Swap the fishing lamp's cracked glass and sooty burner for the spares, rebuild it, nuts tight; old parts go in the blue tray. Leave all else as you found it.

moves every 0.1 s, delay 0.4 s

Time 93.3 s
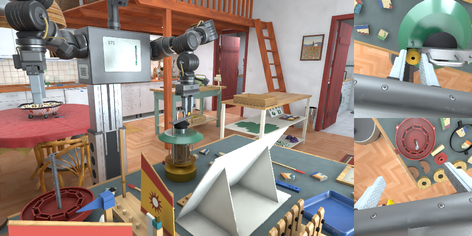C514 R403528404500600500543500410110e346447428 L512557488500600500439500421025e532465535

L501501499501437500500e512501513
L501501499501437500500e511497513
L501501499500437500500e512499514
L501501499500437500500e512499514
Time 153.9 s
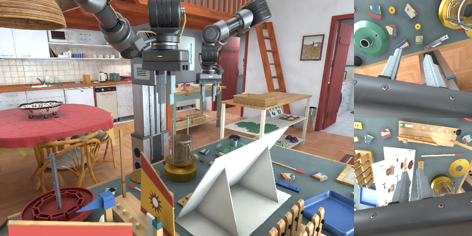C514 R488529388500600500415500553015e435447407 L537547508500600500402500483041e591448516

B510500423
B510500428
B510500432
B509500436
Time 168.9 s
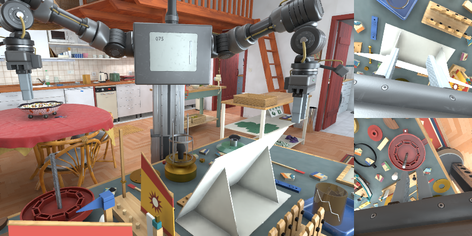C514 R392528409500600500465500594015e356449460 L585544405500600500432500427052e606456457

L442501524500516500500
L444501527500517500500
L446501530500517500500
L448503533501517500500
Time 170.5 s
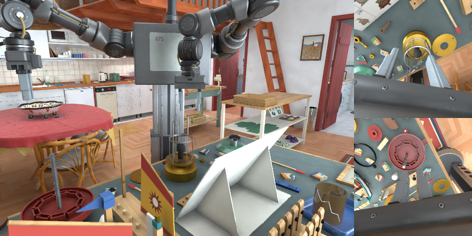C514 R392528409500600500465500594015e356449460 L509548460500600500401500515052e556452442

hold
hold
L501502497
hold
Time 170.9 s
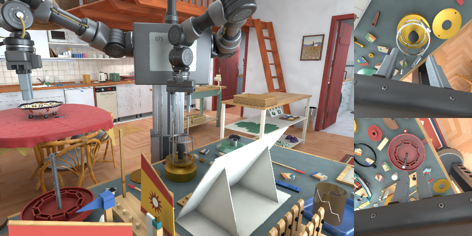C514 R392528409500600500465500594015e357449460 L504553475500600499406500534052e542456442

hold
hold
L498501499
L495501500
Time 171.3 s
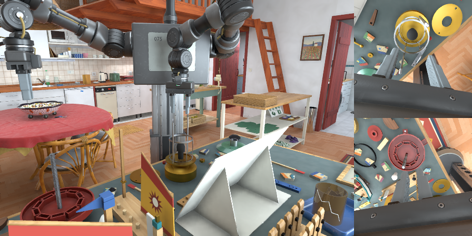C514 R392528409500600500465500594015e357449459 L503554475500600500406500534052e542457442

hold
hold
hold
hold
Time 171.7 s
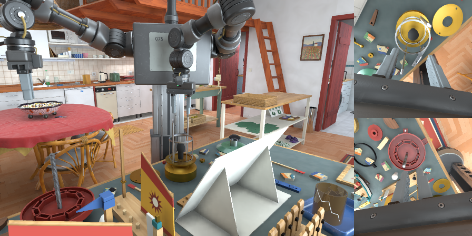C514 R393528408500600500465500594015e357449459 L504554475500600500406500534052e542457442

hold
L501512498
L503524498500501500500
L502538498
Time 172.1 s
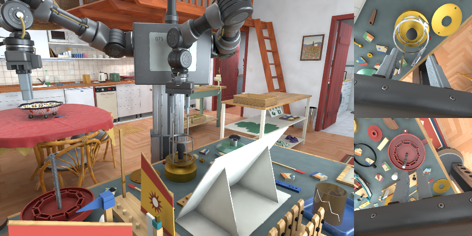C514 R392528409500600500465500594015e356449460 L503554476500600500406500534052e541457442

L501545497
L500549498
L499549498
L498549499
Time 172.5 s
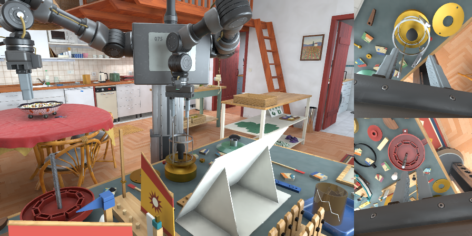C514 R392528409500600500465500594015e357449459 L503559476500600500406500535052e541461441

L498548499
L497542500e515538499
L497534499e515529500
L498523499
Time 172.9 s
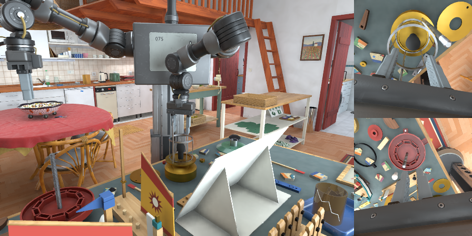C514 R393528408500600500465500594015e357449459 L504577475500600500406500535052e539478439

L499513499
L500507499
hold
hold
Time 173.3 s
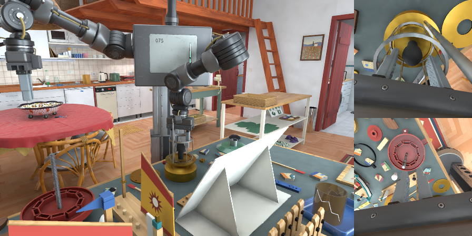C514 R392528409500600500465500594015e357450460 L504592475500600500406500535052e539494439

L498501499500500500460
L498501499500500500460
L498501499500500500460
L499501499500500500463
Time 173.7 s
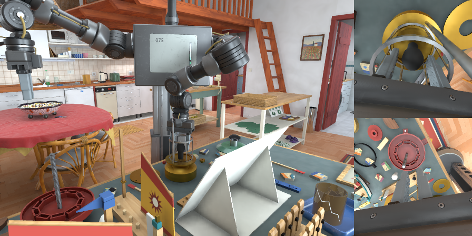C514 R392528409500600500465500594015e357450460 L504595475500600500406500535052e539496439

hold
hold
hold
L498501500
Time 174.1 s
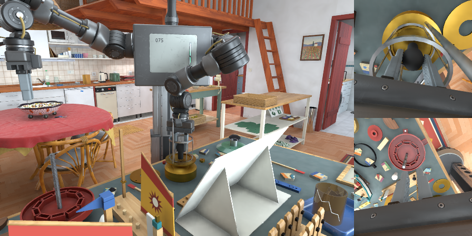C514 R392528409500600500465500594015e357450460 L504595475500600500406500535036e539496439

L497501501
hold
hold
L498492500
L498482500
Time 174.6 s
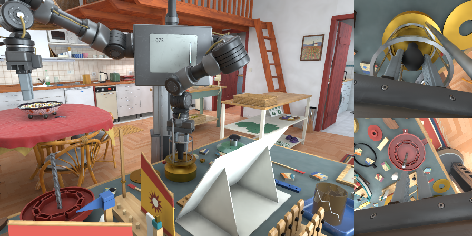C514 R392528409500600500465500594015e357450460 L504594475500600500406500535036e539496439

L498467500
L498458500
L498452500
L499450499
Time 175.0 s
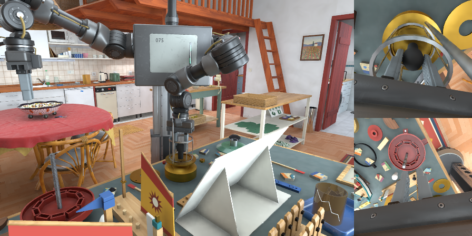C514 R392528409500600500465500594015e357450460 L504594475500600500406500535036e539496439

L500448496e521446503
L501447492e527443506
L505447482500499500500
L509450472500498500500
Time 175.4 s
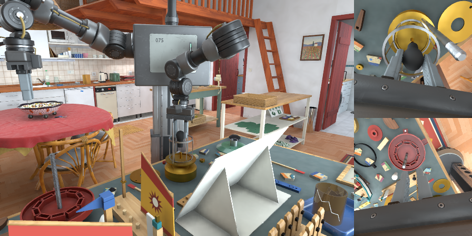C514 R392528409500600500465500594015e357450460 L504578476499600500406499535036e538482439

L515455462500497500500
L519462457
L524468454500497500500
L528472453500497499500
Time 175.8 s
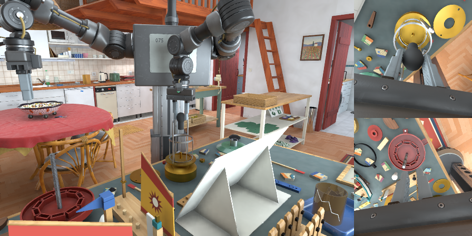C514 R392528409500600500465500594015e357450460 L504558473500600500406500535036e543461441

L532476453500497499500
L536478454500497499500e561489520
L539482456500497500500e559490522
L542485459500497500500e553485525
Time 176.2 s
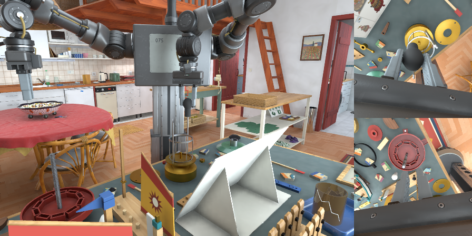C514 R392528409500600500465500594015e357450460 L513540456499600500405499531036e565447446

L546488461500497500500e550488525
L549490463499497500500e548493524
L551492466499497499500
L553494468499497499500
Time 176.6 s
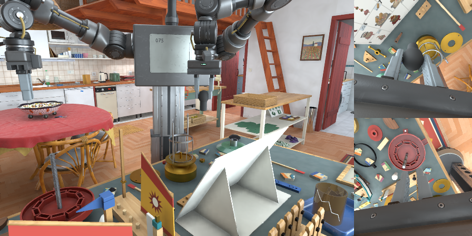C514 R392528409500600500465500594015e357450460 L527532439499600500404499527036e580442451

L554497472500497499500
L556499475500497500500
L558500478500497500500
L559502482500497500500e537507522
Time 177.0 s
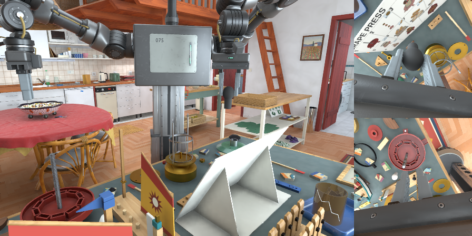C514 R392528409500600500465500594015e357450460 L544528426499600500403499524036e589439456

L560504486500497499500
L560506489499497499500
L559509492499497499500
L560512494500497499500
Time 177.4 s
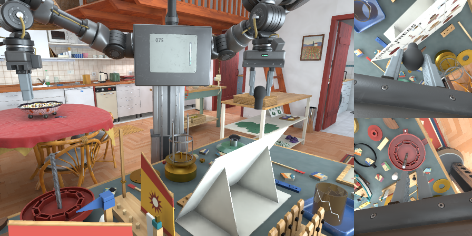C514 R392528409500600500465500594015e357450460 L566527416499600500402499520036e599441461

L559515497500497499500
L558518500
L556522503500498500500
L554526506500498500500
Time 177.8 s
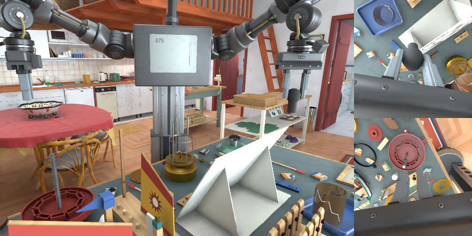C514 R392528409500600500465500594015e357450460 L589529411499600500401499516036e608444466

L551531508499498499500
L547536509499498499500
L541544509500498499500e522541508
L532550508e519549504
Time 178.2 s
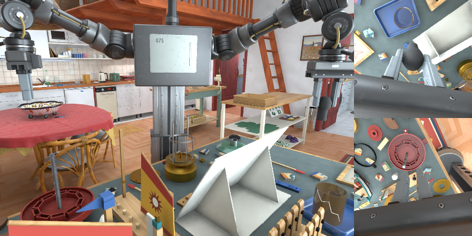C514 R392528409500600500465500594015e357450460 L612536411499600500401499513036e616449469

L521557507500499500500e515551502
L512560504e510552500
L503562502e505551497
L499562501
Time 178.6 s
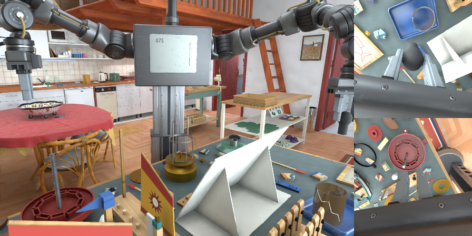C514 R392528409500600500465500594015e357450460 L631549414500600500401500511036e623459472

L497562501
L497560501
L497551501
L496538500
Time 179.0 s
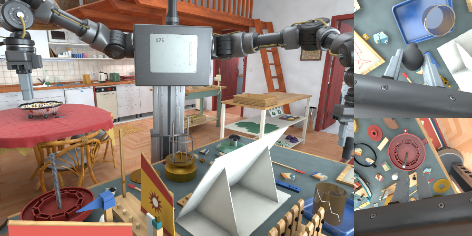C514 R392528409500600500465500594015e357450460 L639571415499600500400499510036e626477471

L497520500
hold
L497500502
hold
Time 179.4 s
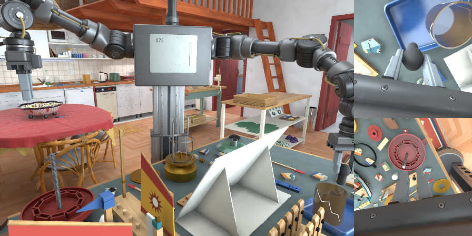C514 R392528409500600500465500594015e357450460 L638594416499600500400499510036e623492468

hold
L498511501
L498522502
L497532503
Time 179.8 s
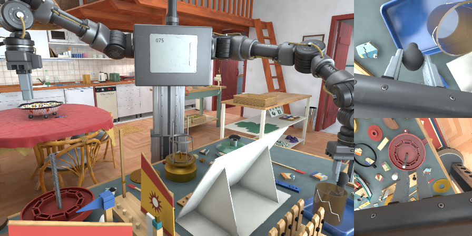C514 R392528409500600500465500594015e357450460 L638599415500600500401500510036e622496467

L497532502
L497526503
L497517502
L498508502
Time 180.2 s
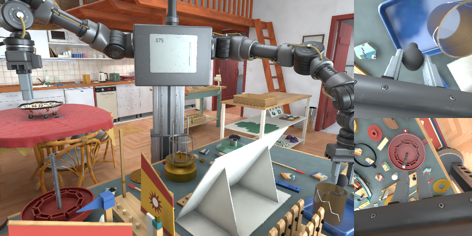C514 R392528409500600500465500594015e357450460 L638603416499600500401499510036e620498466

hold
hold
hold
L497500503501499500500
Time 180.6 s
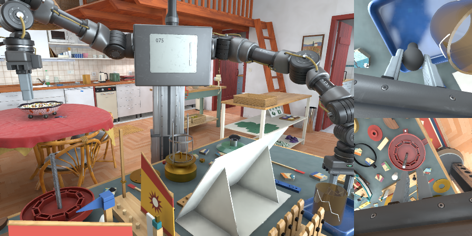C514 R392528408500600500465500594015e357450460 L638613416499600500401499510036e616506464

hold
R503499497500499500500 L497500502501500500516
R511496494500497500500
R524499489500493500537 L497494502500500500500
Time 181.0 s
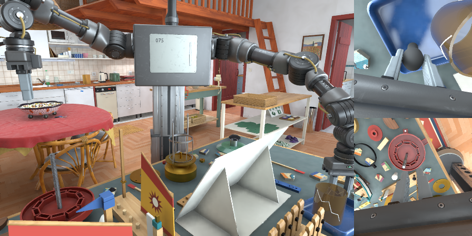C514 R392528409500600500465500594015e357450460 L638614416500600500401500510036e616507464

R538510484500489500500 L499483502
R548522480500487500500 L499467502
R551530479500487500500 L498452502
R548535480500487499500e550504461 L495443505
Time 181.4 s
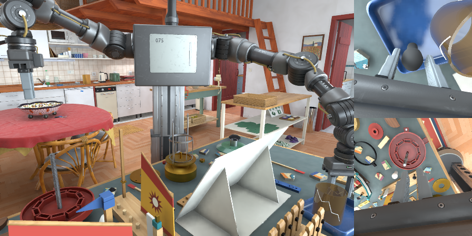C514 R395527407500600500463500593015e358449459 L638614416500600501401499510052e615507463

R545538481500487499500 L492439509
R542540482500488499500 L489439513
R541543483499489499500 L488440515
R539546484499490499500 L487442515
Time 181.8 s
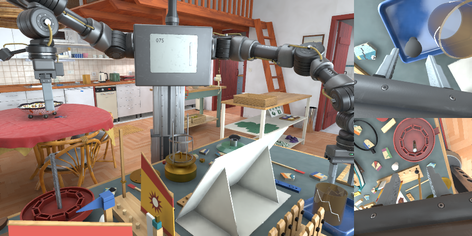C514 R413535400499600500448500585052e369450448 L638600416500600500400500510052e621498466

R537548484499490500500 L487442516501500500500
R534550485500491500500 L486443517e513472525
R531553486500491500500e548537478 L486442518e510467525
R525556489499493499500 L485443519e507465524
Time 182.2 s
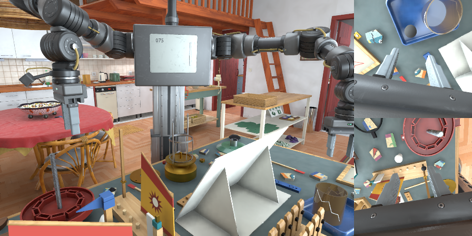C514 R429550393500600500435500576052e384456435 L635576420500600499400500510052e629482475

R520559491499494500500 L484442519e504463523
R513561493499496500500 L483444520e503464525
R508562495499497500500 L483446521e502466526
R502557497 L485456519e501473524
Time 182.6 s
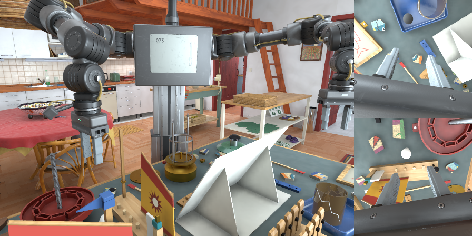C514 R443569388500600501426499567052e398469426 L632554427500600499400500510052e634469483

R500546498 L487472515e502484519
R498530498 L491488509e503494513
R498515498
L497500500
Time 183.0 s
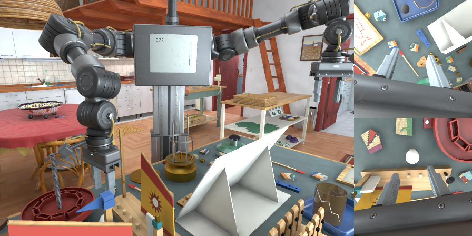C514 R449592386500600500423500563052e409486423 L626533435500600499400500510052e634453491

hold
hold
hold
hold
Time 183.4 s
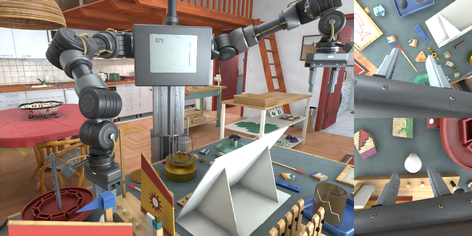C514 R448602385500600500423500563052e413495423 L624528438500600500400500510052e633447495

R498501501
R497501502
R496501503 L497500500
R495501502
hold
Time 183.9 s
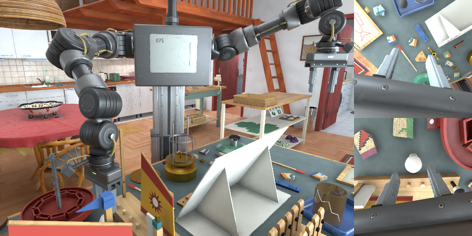C514 R448602385500600499423500563052e413495423 L624528438500600500400500510052e633447495

L497500500
hold
hold
R501513498
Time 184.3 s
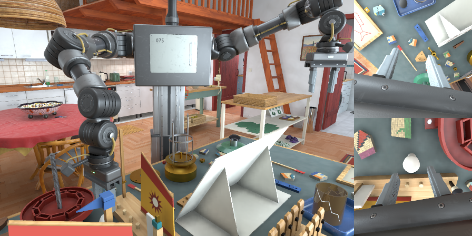C514 R448602386500600499423500563052e411495423 L624528438500600500400500510052e633447495

R501524496501500499500
R501533497e522529503
R500532498
R499525500
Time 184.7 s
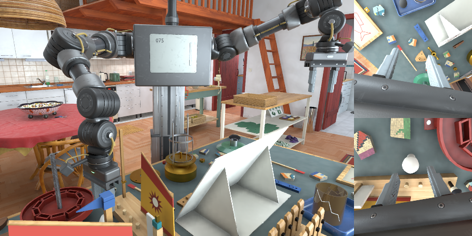C514 R447602386500600499423500563052e411495423 L624528438500600500400500510052e633447495

R499515500
R499506500
hold
hold
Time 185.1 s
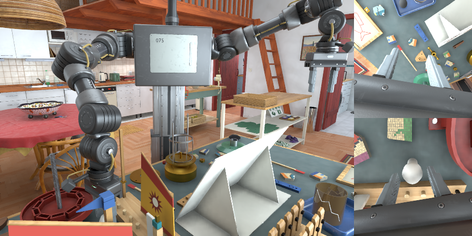C514 R448613385501600501423500563052e415504424 L624528438500600500400500510052e633447495

R499502499500500500460
R499502499500500500460
R499502500500500500460
R499501500500500500462
hold
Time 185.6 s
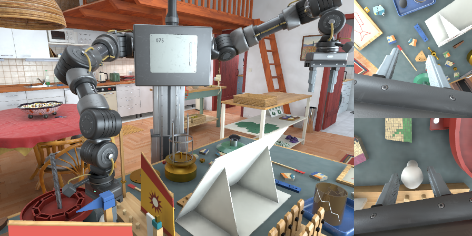C514 R448615386501600500423500563052e416507425 L624528438500600500400500510052e633447495

hold
hold
hold
hold
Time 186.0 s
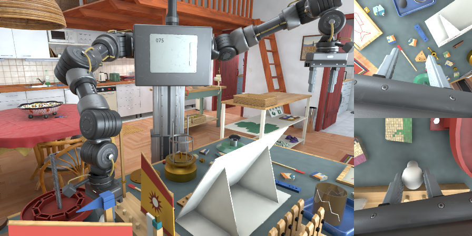C514 R448615386500600500423500563036e416507425 L624528438500600500400500510052e633447495

hold
R500501500
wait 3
R499493500
R499482500
R499464499
R499451500
R499442499
R498439500
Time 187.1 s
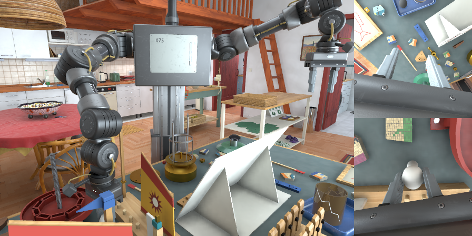C514 R448614386500600500423500563036e416507425 L624528438500600500400500510052e633447495

R498438500e501451498 Le506507506
R499438500
R499438499
R500439501
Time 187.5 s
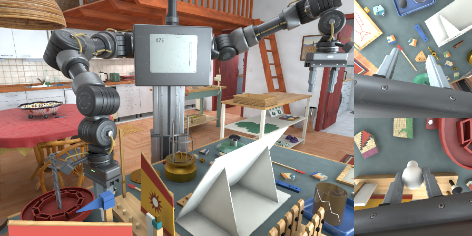C514 R448597385500600500423501563036e409494423 L624528438500600500400500510052e633447495

R504444510
R511450521501501500500
R520460534501502500500
R525469543e519466504
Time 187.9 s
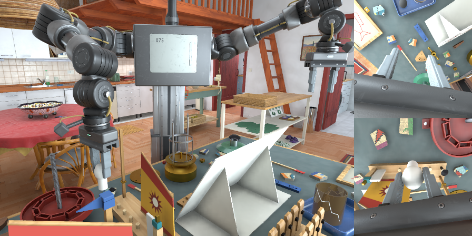C514 R448573385501600500423501563036e404477424 L624528438500600500400500510052e633447495

R529477549500502500500e525467503
R530481552501503500500e530472502
R531486553501503500500e533482499
R531489553501503500500e538485498
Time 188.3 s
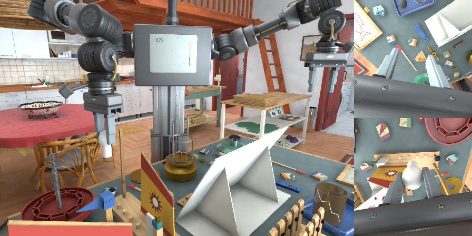C514 R452552392500600500423500564036e401464427 L624528438500600500400500510052e633447495

R531490553501503500500
R531492553501503500500
R532494555
R532495555501502499500
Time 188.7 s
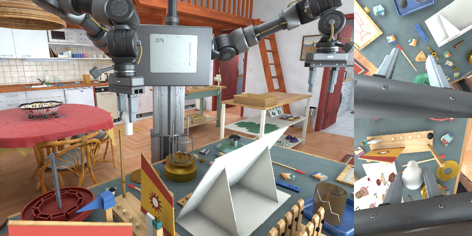C514 R464544412500600500426500567036e404455429 L624528438500600500400500510052e633447495

R532497555501503499500
R532498554501503499500e569489506
R532500555501503500500e575489510
R532502555501503500500e578491514
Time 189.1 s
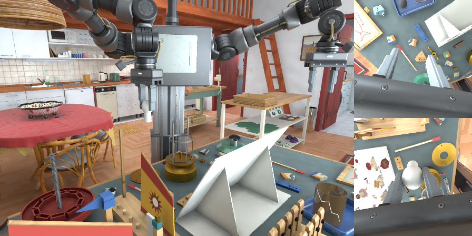C514 R477540432500600499428500569036e414451428 L624528438500600500400500510052e633447495

R531505555
R530508552501502500500
R524513542500502500500
R516515529
